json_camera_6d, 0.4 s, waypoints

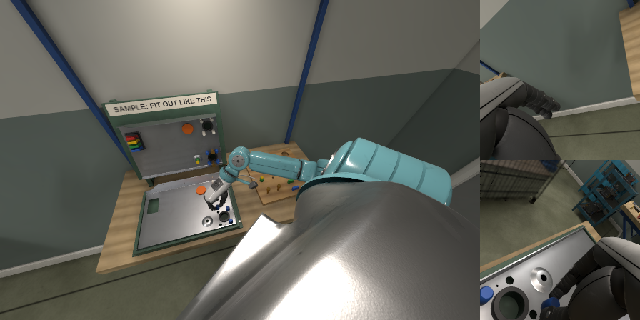R -87 177 613, -3 71 70, -85 35 -39, 4, tips 15 33 124, 16 58 126, 7 44 63. L -447 334 204, 0 70 72, 76 46 -45, 96, tips 15 12 123, 21 -106 124, 4 -106 125. Base. Head -50 46. Camera 633, 0 -69 -72
{"right": {"position": [-0.087, 0.177, 0.613], "rotation": [0.521, 0.613, -0.594, -0.853, 0.349, -0.387], "gripper": 0.004, "thumb": [0.015, 0.033, 0.124], "index": [0.016, 0.058, 0.126], "middle": [0.007, 0.044, 0.063]}, "left": {"position": [-0.447, 0.334, 0.204], "rotation": [0.646, -0.550, 0.530, 0.763, 0.463, -0.450], "gripper": 0.096, "thumb": [0.015, 0.012, 0.123], "index": [0.021, -0.106, 0.124], "middle": [0.004, -0.106, 0.125]}, "base": [0.000, 0.000, 0.000], "head": [-0.869, 0.804]}

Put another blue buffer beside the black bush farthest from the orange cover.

{"right": {"position": [-0.087, 0.188, 0.623], "rotation": [0.525, 0.615, -0.588, -0.850, 0.347, -0.395], "gripper": 0.000, "thumb": [0.016, 0.047, 0.120], "index": [0.018, 0.043, 0.120], "middle": [0.006, 0.044, 0.063]}, "left": {"position": [-0.447, 0.333, 0.204], "rotation": [0.646, -0.550, 0.529, 0.763, 0.463, -0.450], "gripper": 0.096, "thumb": [0.015, 0.012, 0.123], "index": [0.021, -0.106, 0.124], "middle": [0.004, -0.106, 0.125]}, "base": [0.000, 0.000, 0.000], "head": [-0.869, 0.804]}
